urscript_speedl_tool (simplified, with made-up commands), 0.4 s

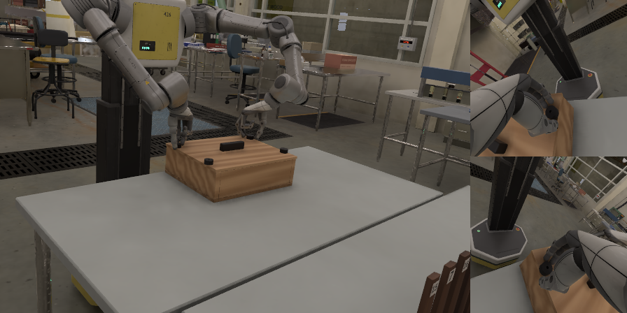R -153 405 1390, 1 100 3, 20 -3 98, 35, tips 14 25 135, 26 76 135, 7 77 135, -11 43 72. L 100 404 1594, -3 100 1, 95 3 -30, 35, tips 14 -25 134, 26 -76 135, 6 -76 135, -11 -44 71. Base. Camera 529, 3 30 95, 99 -10 0

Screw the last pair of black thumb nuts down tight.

right: speedl(in_tool([-0.002, 0.003, -0.001, 0.02, 0.06, -1.99]), a=5)
right: rq_move(168)
right: set_thumb([0.000, 0.000, 0.000])
right: set_index([0.000, 0.000, 0.000])
right: set_middle([0.000, 0.000, 0.000])
right: set_ring([0.000, 0.000, 0.000])
left: speedl(in_tool([0.001, 0.001, 0.000, 0.00, 0.00, 0.00]), a=5)
left: rq_move(169)
left: set_thumb([0.000, 0.000, 0.000])
left: set_index([0.000, 0.000, 0.000])
left: set_middle([0.000, 0.000, 0.000])
left: set_ring([0.000, 0.000, 0.000])
set_base([0.000, 0.000, 0.000])
